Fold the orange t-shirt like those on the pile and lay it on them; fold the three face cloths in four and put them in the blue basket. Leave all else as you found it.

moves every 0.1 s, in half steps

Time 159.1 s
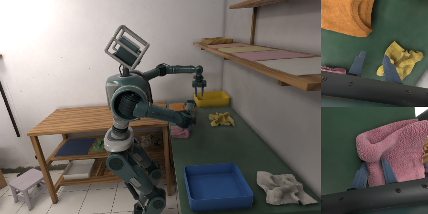C521 R531678574484599502402484510031e521617500 L567635646500600500600500500040e493578655

R497506499499500498493
R496508500
R496508500499500498493
R496506500
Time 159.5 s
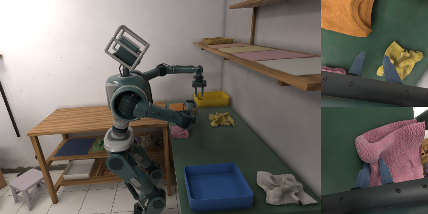C521 R530677574485599502402485510021e521617500 L567635646500600500600500500040e493578655

R496508500500500500494
R496506500
R496506500500502500493
R493506499
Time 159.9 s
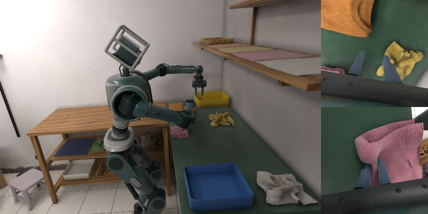C521 R530677574485599502402485510015e521617500 L567635646500600500600500500040e493578655

R493508499500500500493
R491508500500500500493
R489506501500500500494
R489506501498500501494
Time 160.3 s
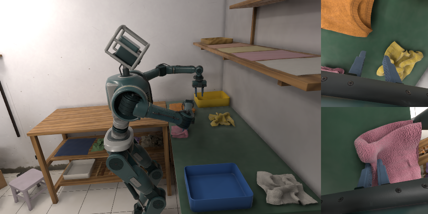C521 R529677574486599502402486510012e521617500 L567636646500600500600500500040e493578655

R494506501499500503494
R496506500
hold
hold
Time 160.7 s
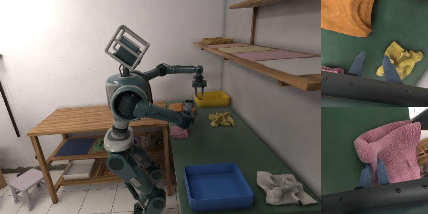C521 R529677575485599502402485511012e521617500 L567636646500600500600500500040e493578655

R498484501500498504500
R496466500499498507500
R494446496500498509500
R495430489502498508500
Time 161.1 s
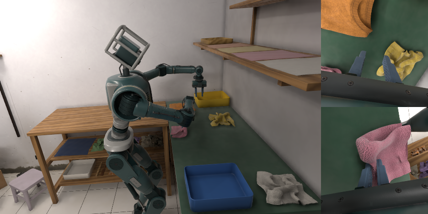C521 R528668574481598502402480509011e523615499 L567636646500600500600500500040e493578655

R497422484502498508500
R494422483501498506500
R494422483501498506500
R494428478501498506500
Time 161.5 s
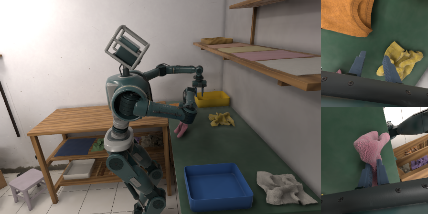C521 R527651570477597503403477508011e526608495 L567635646500600500600500500040e493578655

R500446458501496506500e516470464
R507464437500494504500e516470441
R510474424500494504500e513474430
R509476425498494505500e508472429
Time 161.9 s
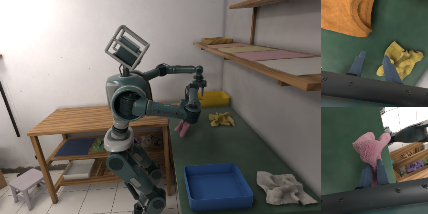C521 R528643556474597502403474504011e529602483 L567636646500600500600500500040e493578655

R509474425498496505500e505472431
R509474427500494504500e499480434
R510476424500494504500e497470433
R511476426500494504500e494462432
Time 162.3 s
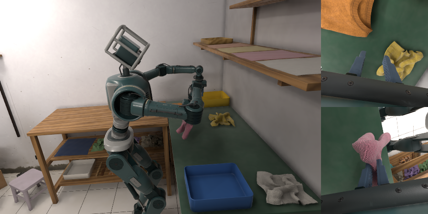C521 R530638540472596501404472501011e529596468 L567635646500600500600500500040e493578655

R509480425e490476436
R509484425499496503500
R509490422
R509496422
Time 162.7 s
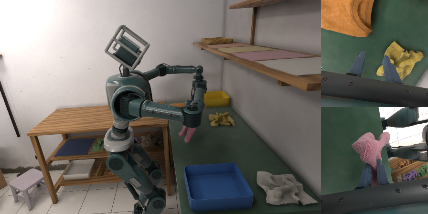C521 R532635525471596500404471499011e526592454 L567636646500600500600500500040e493578655

R509500422e473480435
R511500421e470476437
R509498422e466486439
R509498421e463496442
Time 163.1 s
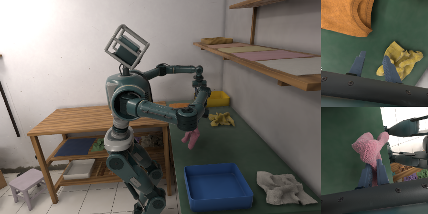C521 R534635506471596500404471499011e519589439 L567636646500600500600500500040e493578655

R509498422e463494447
R509498422
R509498422
R511498421
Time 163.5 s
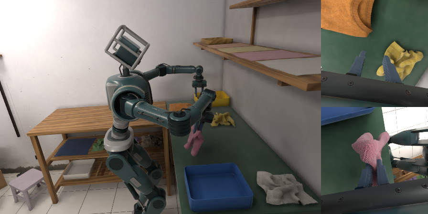C521 R536634491471596500404471499011e511588428 L567636646500600500600500500040e493578655

R509500421
R509500422
R509498422
R509498422
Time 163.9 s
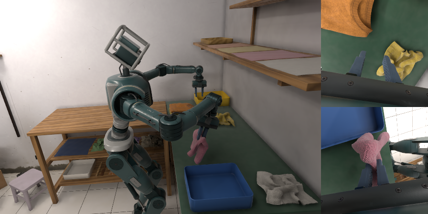C521 R539634472471596500404471499011e502588420 L567636646500600500600500500040e493578655

R509498422
R509498422
R509500422
R509500422
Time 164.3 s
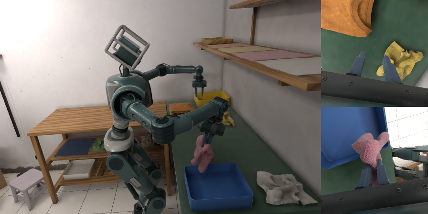C521 R541634454471596500404471499011e494587415 L567636646500600500600500500040e493578655

R507506421
R502512421
R501516424
R500518427
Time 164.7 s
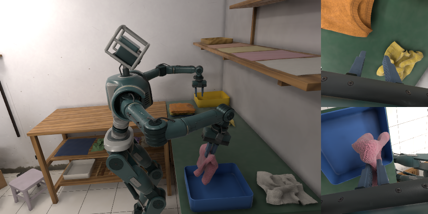C521 R542637438471596500404471499011e488587411 L567636646500600500600500500040e493578655

R499516438
R500512453
R500506476
hold
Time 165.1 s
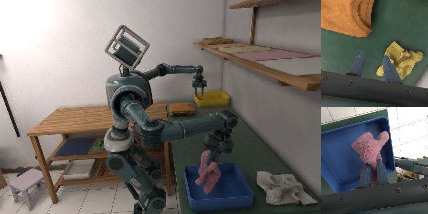C521 R542639429471596500404471499011e485587410 L567636646500600500600500500040e493578655

hold
hold
hold
R500500500501498502500
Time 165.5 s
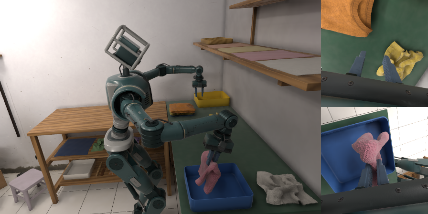C521 R542639429471596500404471499011e485587410 L567636646500600500600500500040e493578655

hold
hold
hold
hold
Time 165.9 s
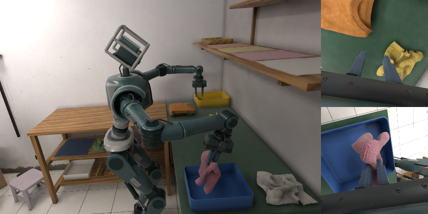C521 R542639429471596500404471499011e485587410 L567636646500600500600500500040e493578655

hold
hold
hold
hold
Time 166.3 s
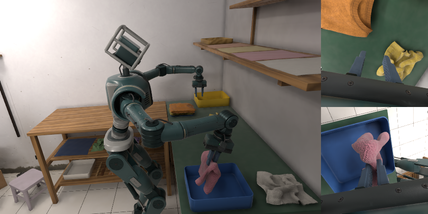C521 R542639429471596500404471499011e485587410 L567636646500600500600500500040e493578655

hold
hold
hold
hold
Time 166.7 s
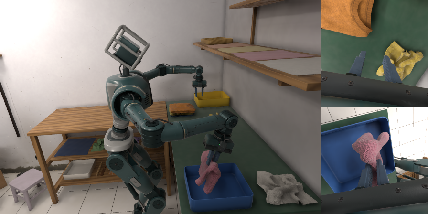C521 R542639429471596500404471499011e485587410 L567636646500600500600500500040e493578655

hold
hold
hold
hold
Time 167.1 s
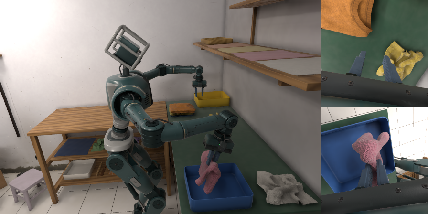C521 R542639429471596500404471499011e485587410 L567636646500600500600500500040e493578655

hold
hold
hold
hold
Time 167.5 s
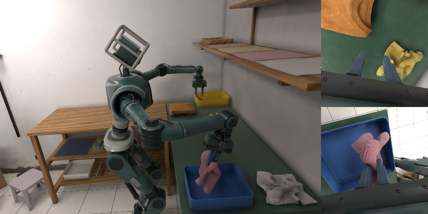C521 R542639429471596500404471499011e485587410 L567636646500600500600500500040e493578655

hold
hold
R495506503499500507500
R488512503500500513500
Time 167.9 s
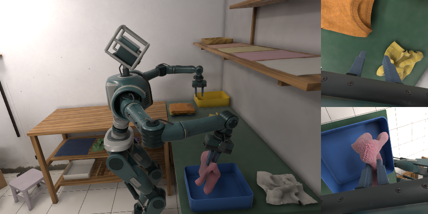C521 R541640430468595499405468499011e485587410 L567636646500600500600500500040e493578655

R481520502501500520500
R477524502500500524500
R475526503500500527500e520502510
R478526504499500525500e521506512
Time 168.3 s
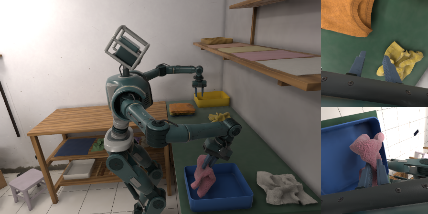C521 R536645430452588499412452499011e489589412 L567636646500600500600500500040e493578655

R488524503501500520500e517510512
R500528500502500513500
R509530500500500509500
R513530500
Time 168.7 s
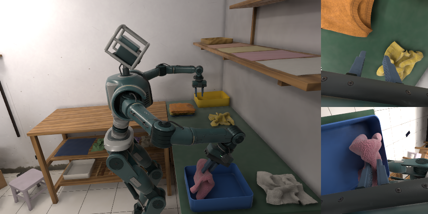C521 R537651430445583500417445499011e494591415 L567636646500600500600500500040e493578655

R521526501
R524522500
R527520500
R529520500
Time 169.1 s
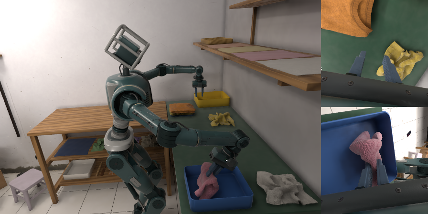C521 R542656430445583500417445499011e499594419 L567636646500600500600500500040e493578655

R529520500
R527520500
R525524501501500497500
R525526501499500494500
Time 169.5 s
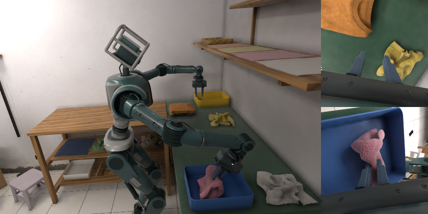C521 R548661431446584500416446499011e505596423 L567636646500600500600500500040e493578655

R524526500498500492500
R524526500499500494500
R524528500501500493500
R522528500500500491500
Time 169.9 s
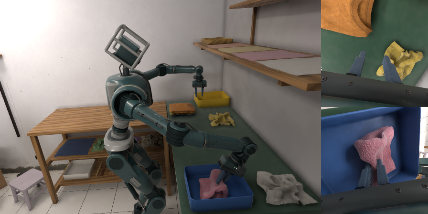C521 R554667430451587500413451499011e508599427 L567636646500600500600500500040e493578655

R518530500500500487500
R515532499500500487500
R513528500499500489500
R512520501500500491500
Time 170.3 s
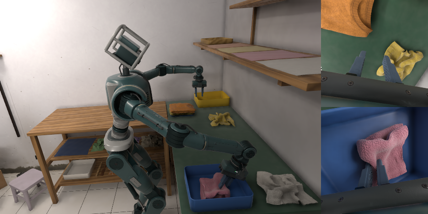C521 R556673431457590500410457499011e508601428 L567636646500600500600500500040e493578655

R506510499501500493500
R502502499500500496500
hold
hold
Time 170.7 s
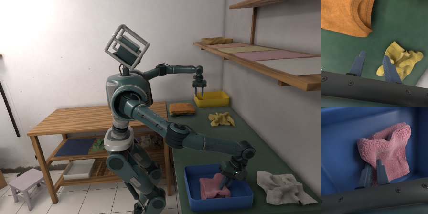C521 R557674431460592500408460499011e507601427 L567636646500600500600500500040e493578655

R504498498501500497500
R506496499500500496500
R509492500500500496500
R511490499500500496500
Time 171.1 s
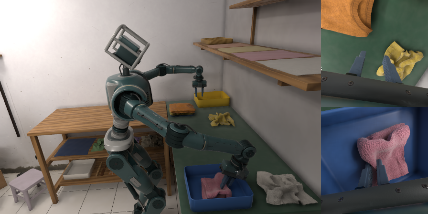C521 R558673431462592500408462499011e507601427 L567636646500600500600500500040e493578655

R513492498499500494500
R515494499500500491500
R517498499500500491500
R517500499500500491500
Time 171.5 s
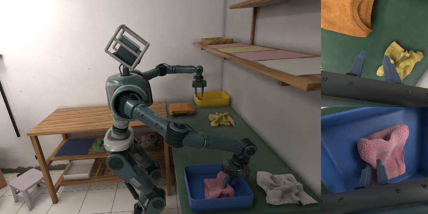C521 R562672430467594500406467499011e507600427 L567636646500600500600500500040e493578655

R513506500500500491500
R509510500499500494500
R507512501500500496500
R507510501500500496500
